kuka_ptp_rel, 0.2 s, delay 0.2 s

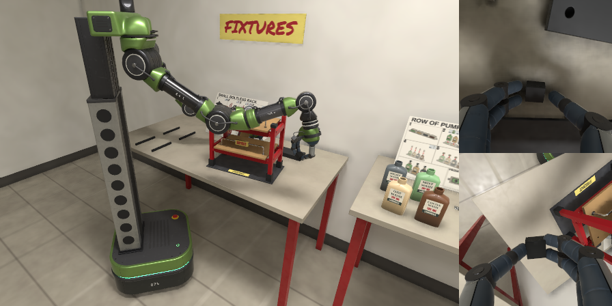R joints 25 51 62 -10 -95 -135, 690 -469 976, -2 37 -93, -34 87 35, 21, tips 0 -18 144, 12 19 146, -12 19 146. L joints -12 31 59 32 -62 142, 663 27 761, -12 -12 -99, 71 -71 0, 37, tips 0 27 145, 12 -27 147, -12 -26 147. Torso joints 582. Base. Camera 156 -1387 1477, 22 87 -44, 97 -23 1

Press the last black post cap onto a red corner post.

R: PTP_REL {A1 -0.02, A2 0.12, A3 -0.30, A4 -0.01, A5 0.14, A6 0.04}
R: GRIP(5.6)
L: PTP_REL {A1 0.00, A2 0.13, A3 -0.27, A4 0.03, A5 0.08, A6 -0.06}
L: GRIP(12.4)
L: SET_thumb({thumb_x 0.0, thumb_y -2.9, thumb_z 0.0})
L: SET_index({index_x 0.0, index_y 1.2, index_z -0.1})
L: SET_middle({middle_x 0.0, middle_y 2.8, middle_z 0.0})
